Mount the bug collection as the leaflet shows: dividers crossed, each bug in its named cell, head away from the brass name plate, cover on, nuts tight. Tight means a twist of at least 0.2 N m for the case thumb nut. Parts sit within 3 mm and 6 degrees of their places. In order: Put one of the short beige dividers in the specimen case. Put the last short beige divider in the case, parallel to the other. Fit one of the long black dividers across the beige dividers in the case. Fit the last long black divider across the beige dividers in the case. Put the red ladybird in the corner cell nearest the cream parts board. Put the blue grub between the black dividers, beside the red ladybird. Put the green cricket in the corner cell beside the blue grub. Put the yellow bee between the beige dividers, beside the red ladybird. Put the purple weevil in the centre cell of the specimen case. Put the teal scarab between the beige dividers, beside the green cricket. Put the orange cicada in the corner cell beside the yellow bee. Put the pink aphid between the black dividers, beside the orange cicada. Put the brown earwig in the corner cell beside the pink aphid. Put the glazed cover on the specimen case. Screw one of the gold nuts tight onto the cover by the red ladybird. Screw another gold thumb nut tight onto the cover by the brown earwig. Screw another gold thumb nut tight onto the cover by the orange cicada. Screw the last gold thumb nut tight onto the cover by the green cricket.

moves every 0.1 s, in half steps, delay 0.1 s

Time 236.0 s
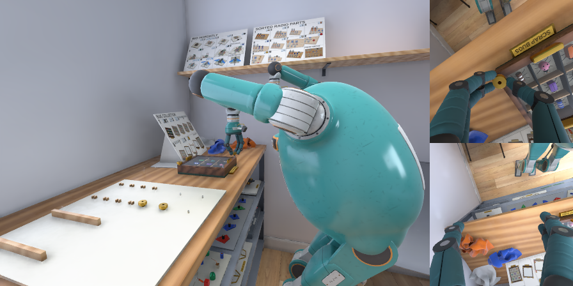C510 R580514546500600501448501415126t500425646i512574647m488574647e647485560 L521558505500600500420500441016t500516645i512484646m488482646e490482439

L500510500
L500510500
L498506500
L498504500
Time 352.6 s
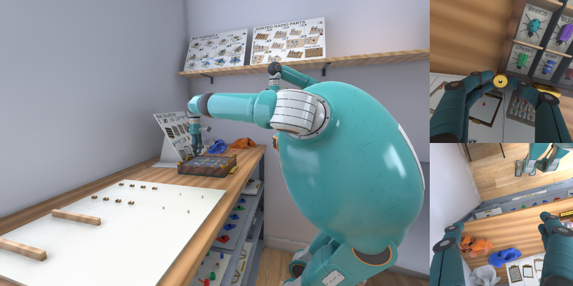C510 R580514546500600501448501414126t500425646i512574647m488574647e648484560 L473560522500600500486500401025t500522645i512479646m488480647e496500450

L500502498500506500500t500496500i500504500m500505500
L500502500500506500500t500496500i500504500m500501500
L500500500500514500500t500501500i500499500
L500500500500528500500t500495498i500503499m500505498
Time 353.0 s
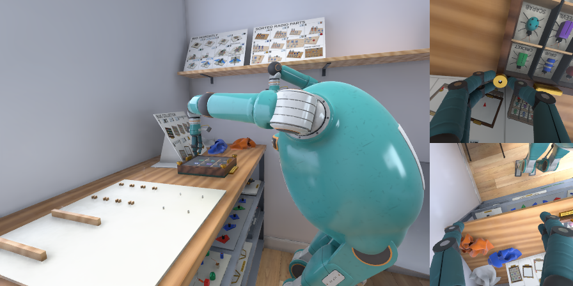C510 R580514546500600501448501414126t500425646i512574647m488574647e648484560 L473560522500600500481500402019t500518646i512482647m488482647e496500450

L500502500500560500500t500490496i500507497m500509497
L500502500500590502500t500488495i500510496m500510496
L500500500500602502500i500509497
L500500500500606500500t500488495i500509497m500510496
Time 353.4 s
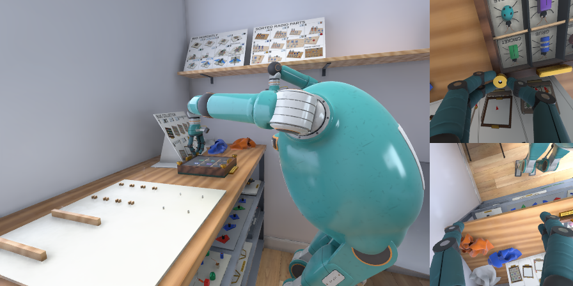C510 R580514546500600501448501414126t500425646i512574647m488574647e648484560 L473560522500600500435500424017t500517645i512483646m488484646e496500450

L500500502500606500500t500487495i500510497m500511496
L500500502500606502500
L500500500500606502500
L500500500500606502500
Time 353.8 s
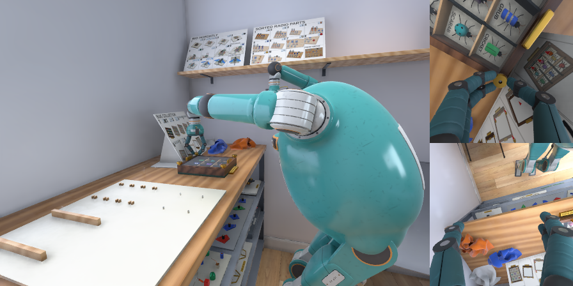C510 R580514546500600501448501414126t500425646i512574647m488574647e648484560 L473560522500600500400500493016t500517645i512484646m488484646e496501451

L500500502500606502500
L500500502500606500500
L500500500500606500500
L502500500500606502500
